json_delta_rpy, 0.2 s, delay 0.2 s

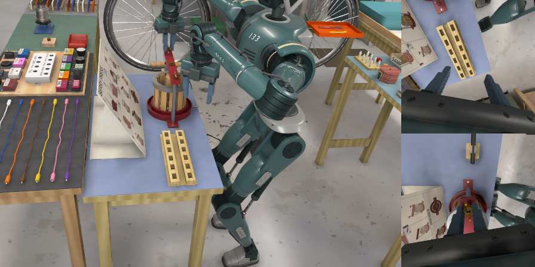R 376 -213 229, 0 0 -100, -97 -22 0, 17. L 344 230 261, -1 0 -100, -82 57 0, 70. Base. Camera 598 1235 872, -22 -78 -59, -98 20 9

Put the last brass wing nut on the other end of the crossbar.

{"right": {"position": {"x": 0.0, "y": -0.1, "z": -0.4}, "rotation": {"roll": 0.0, "pitch": 0.0, "yaw": -14.9}, "grip": 0.00}}
